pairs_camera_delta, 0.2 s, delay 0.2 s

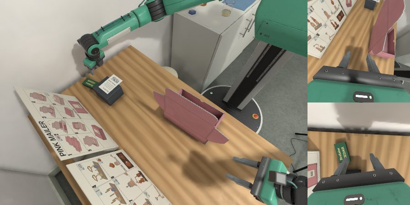R -329 -198 909, -19 31 93, 53 -77 37, 69. L 258 212 504, -54 1 84, 55 -75 36, 50. Base. Camera 770, -6 -49 -87

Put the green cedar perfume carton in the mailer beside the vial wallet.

R: position x=+2 y=-3 z=-2 rotation rx=+0.0 ry=-0.2 rz=+0.1 | L: position x=+4 y=-2 z=-1 rotation rx=-0.2 ry=-0.5 rz=+0.3 | base forward=+34 left=-16 turn_left=+2.2
